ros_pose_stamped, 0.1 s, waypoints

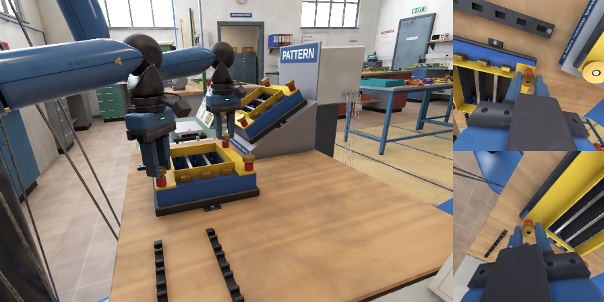R 305 -33 109, 0 0 -100, 48 88 0, 29. L 470 194 110, 0 0 -100, 96 29 0, 29. Base. Camera 410 -526 313, 8 94 -34, 99 -10 -4
right_pose: {position: {x: 0.3053, y: -0.0335, z: 0.1095}, orientation: {x: 0.246, y: 0.969, z: 0.002, w: 0.002}}
right_gripper: {position: 0.0287}
left_pose: {position: {x: 0.4699, y: 0.1939, z: 0.1097}, orientation: {x: 0.596, y: 0.803, z: 0.000, w: 0.000}}
left_gripper: {position: 0.0289}
base: {forward: 0.0000, left: 0.0000, turn_left: 0.000}

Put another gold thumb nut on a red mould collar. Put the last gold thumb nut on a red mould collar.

right_pose: {position: {x: 0.3056, y: -0.0338, z: 0.1081}, orientation: {x: 0.376, y: 0.927, z: 0.001, w: 0.002}}
right_gripper: {position: 0.0000}
left_pose: {position: {x: 0.4698, y: 0.1936, z: 0.1075}, orientation: {x: 0.699, y: 0.715, z: 0.000, w: 0.000}}
left_gripper: {position: 0.0000}
base: {forward: 0.0002, left: 0.0000, turn_left: -0.001}
